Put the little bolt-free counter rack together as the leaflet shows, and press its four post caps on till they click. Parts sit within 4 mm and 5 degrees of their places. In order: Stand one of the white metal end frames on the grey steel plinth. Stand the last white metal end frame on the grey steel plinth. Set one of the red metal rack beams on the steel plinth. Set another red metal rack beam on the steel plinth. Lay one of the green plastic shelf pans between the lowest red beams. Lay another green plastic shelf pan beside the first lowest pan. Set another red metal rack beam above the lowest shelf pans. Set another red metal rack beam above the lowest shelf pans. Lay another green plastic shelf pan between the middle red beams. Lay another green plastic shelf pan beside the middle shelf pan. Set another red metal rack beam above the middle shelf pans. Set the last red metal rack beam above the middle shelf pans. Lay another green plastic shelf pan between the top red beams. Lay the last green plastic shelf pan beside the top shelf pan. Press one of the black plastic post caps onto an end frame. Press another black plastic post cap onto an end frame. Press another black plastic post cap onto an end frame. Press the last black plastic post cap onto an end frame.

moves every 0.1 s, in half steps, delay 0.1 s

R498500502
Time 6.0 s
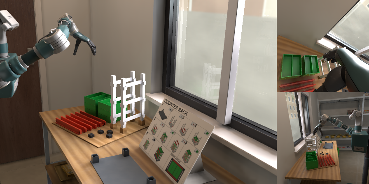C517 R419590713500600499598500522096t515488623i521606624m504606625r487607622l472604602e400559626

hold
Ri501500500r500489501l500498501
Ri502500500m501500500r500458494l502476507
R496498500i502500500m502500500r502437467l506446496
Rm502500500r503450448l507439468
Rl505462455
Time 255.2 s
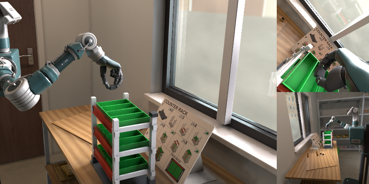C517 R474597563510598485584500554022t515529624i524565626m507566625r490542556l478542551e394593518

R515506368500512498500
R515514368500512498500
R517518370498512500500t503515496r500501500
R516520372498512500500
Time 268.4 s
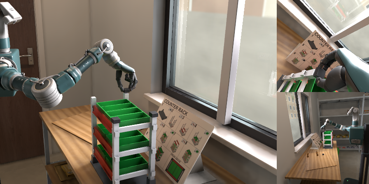C517 R488609591507598484592500540022t515527624i524564625m506565625r490543556l478542551e411596535

R498510502
R498512500
R496512502
R496512504
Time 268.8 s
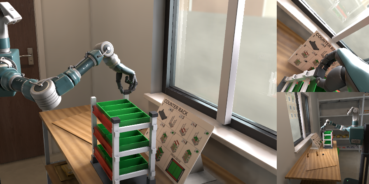C517 R489611591506599487591500541022t515527624i524564625m506565625r490543556l478542551e410598534

hold
R498504502
hold
hold
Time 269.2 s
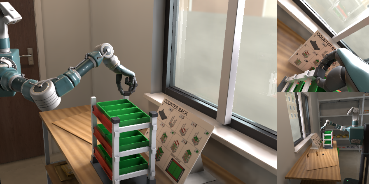C517 R488613591506599487591500541022t515527624i524564626m506565625r490543556l478542551e410599534

R498506502
R498514502
R498518500
R498522500
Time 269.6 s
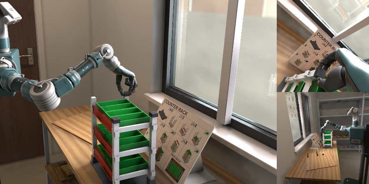C517 R488614591507599488591499541022t515527624i524564625m506565625r490543556l478542551e410599534

hold
R500518500498500502500
R500506500
R498494500
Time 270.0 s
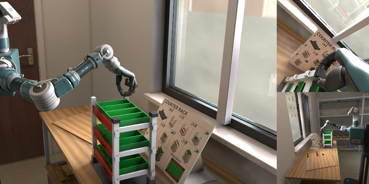C517 R488614591507599487591499541022t514527624i524563625m506564624r490543556l478542551e410600534

R498492500
Rm500495499
hold
hold
R498498502t501508498i499495499m500497499
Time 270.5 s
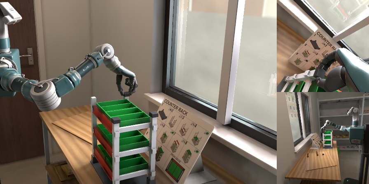C517 R489613591506599487591500541022t515527624i524564626m507565625r490543556l478542551e410599534

R498500502t500499500i500499500m500500499
Ri500501500m500501500
R498496502t500499500i500502500m500502500
R496480502t500499500i500502500m500502500
R496460502t500498500i500503500m500503500
R492450512500498500500t500494500i500508500m500506500r500498504l501498502
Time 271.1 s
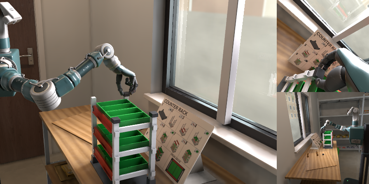C517 R489612591506599487591500541027t515524625i524566626m507567625r490543556l478542551e410599534

R483456525500496500500t500496500r500499503l501498503
R468486549500492500500m500504500r500498507l500498506e508492510
R456518570498488500500r500500504e504506506
R447552582498486500500r500500504l500499503
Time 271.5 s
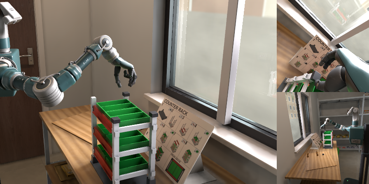C517 R484605597507599487590500545038t515520624i524574626m507573625r490541561l478539556e413596537

R447574584498486500500r500500502l501500502
R449588578500486500500r500500502
R451596574500486500500l501500502
R454600570500488500500r500499501
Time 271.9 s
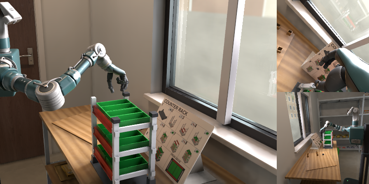C517 R474621614508599487585500553039t515520624i524574626m507573625r490541564l479539558e413604539

R454600570500488500500r500499501l500500501
R456602568500488500500
R456602568498486500500e501546526
R456602568498488500500r500500501e499548526
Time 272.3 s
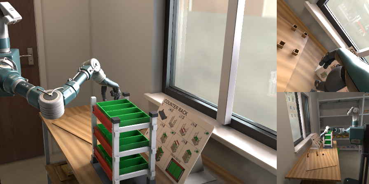C517 R465642628509599487580500561039t515520624i524574626m507573625r490541565l479539560e413615544

R456602568500488498500e499550532
R458602567500488498500
R458600567500488500500
R458596565500488500500
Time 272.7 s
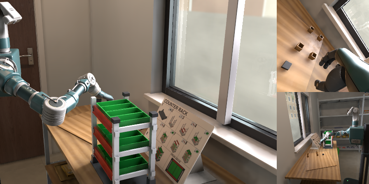C517 R456664642511599488574500568039t515520624i524574626m507573625r490541566l479539560e413626552

R460588559500488500500
R470568545500492498500
R479544531500494498500
R489522516
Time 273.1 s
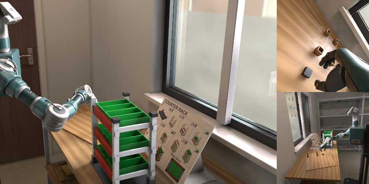C517 R449679652512599488569501572039t515520624i524574626m507573625r490541566l479539560e411633558

hold
hold
hold
hold
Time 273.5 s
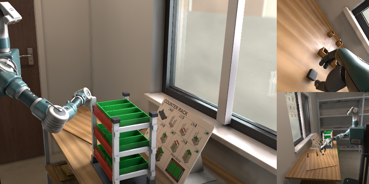C517 R448682654512599489568500573039t515520624i524574626m507573625r490541566l479539560e411635559

R498518500
R498540500
R498550500e492512504
R498542502
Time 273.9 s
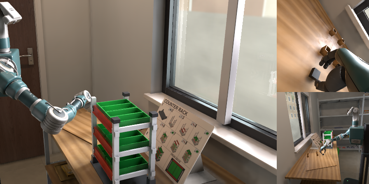C517 R448687654512599488568500573039t515520624i524574626m507573625r490541566l479539560e410636559

R498524502500500500500
R496510502
hold
Rt500503500i500496500m500497500
Rt500505500i500493500m500495500
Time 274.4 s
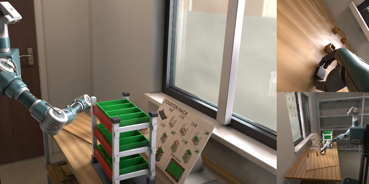C517 R448692654512599488568500573039t515520624i524574626m507573625r490541566l479539560e409638560

Rt500505500
Rt500505500i500493499m500495500
Rt500505500i500493500m500495500
Rt500505500i500494500m500495500
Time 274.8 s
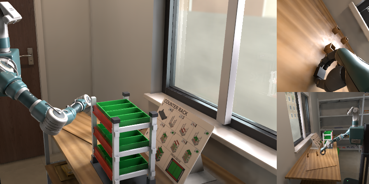C517 R448692654512599489568500573025t515526625i524565626m507566625r490541566l479539560e409638560

Rt500499500i500500499m500498500
Rt501507498i499497498m499498499r500500499l500500499
Rt501514496i499494498m499496498r500500497l500500497
Rt502518495i499492498m499494497l501500497
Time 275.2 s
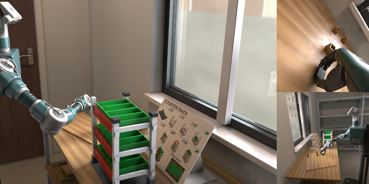C517 R448692654512599488568501573024t515526625i524564625m506565625r490541566l479539559e409638560

R498496502i499491498r500500497
R498478502m500493498r500500497l501501497
R500460502m500493498
R500450500r500500497l500500498
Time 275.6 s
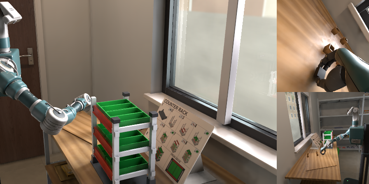C517 R448688654512599489568500573022t515528624i524564626m506565625r491540561l479540555e410636560

R498454500m500493497r500500497l500500498
R498472500
Rt501516496r499501497l500501498
hold
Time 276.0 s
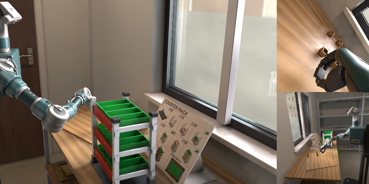C517 R448682654512599489568500573022t515527624i524564626m506565625r491540558l479540553e411634559

hold
Rr500501499l500501499
hold
hold
Rr500501499
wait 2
R496486490500496500500
R497468476500490500500
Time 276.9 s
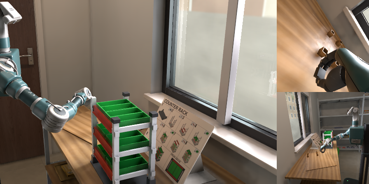C517 R448682654512599488568501573022t514527624i524564626m506565625r490543556l478541551e411634559

R500442456500482500500
R500424440500474500500
R501408428502468500500
R501402422500466500500e483422415
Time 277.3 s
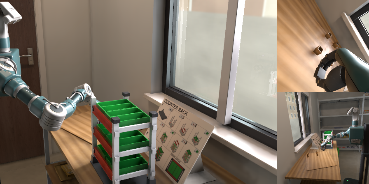C517 R448672645513599490559500581022t514527624i524564626m506565625r490543556l478541551e411627549

R501398420500466500500e475420417
R501396420500466500500
R499396420502466500500
R499396420502464502500
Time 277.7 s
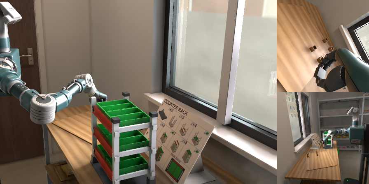C517 R449651628516599494538500593022t514527624i524564626m506565625r490543556l478541551e406612532

R501396418500464502500
R501396418500466500500
R501398418500466500500
R501400418500464500500
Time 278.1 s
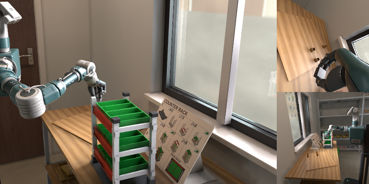C517 R450630611517599498514499599022t514527624i524564626m506565625r490543556l478541551e398602522

R501404412500462502500
R501410406500460502500
R501422402500460500500
R499440402500460500500
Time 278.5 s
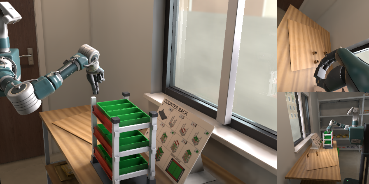C517 R451609590516599504484498599022t514527624i524564626m506565625r490543556l478541551e395595518

R499472414500466502500e496488496
R500500434498472502500
R499524462498484500500
R499532484498492500500
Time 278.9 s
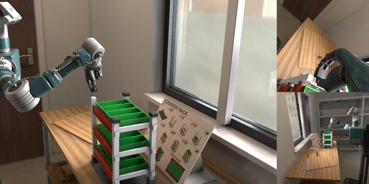C517 R452604574515599508462498592022t514527624i524564626m506565625r490543556l478541551e394594517

R496524496
hold
hold
R498498502
